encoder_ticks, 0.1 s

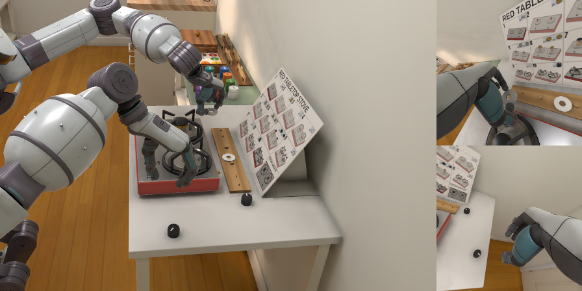R joints 151 74 -85 121 -104 96 -117, 653 -385 238, 0 0 -100, 94 -35 0, 43, tips 22 26 153, 33 90 154, 9 89 154. L joints 149 31 -104 96 72 -93 103, 847 118 134, 2 0 -100, -75 -66 -1, 22, tips 24 -28 133, 26 -87 135, 9 -55 81. Torso joints 267. Base. Camera 576 -1195 843, 19 82 -53, 98 -18 8
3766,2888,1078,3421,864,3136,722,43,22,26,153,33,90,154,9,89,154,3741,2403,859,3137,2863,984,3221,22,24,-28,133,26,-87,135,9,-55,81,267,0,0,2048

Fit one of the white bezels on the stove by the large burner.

3766,2887,1078,3421,864,3137,723,43,21,27,153,33,90,154,9,89,154,3771,2427,867,3213,2898,936,3272,7,24,-31,133,26,-83,134,9,-55,82,267,0,0,2048
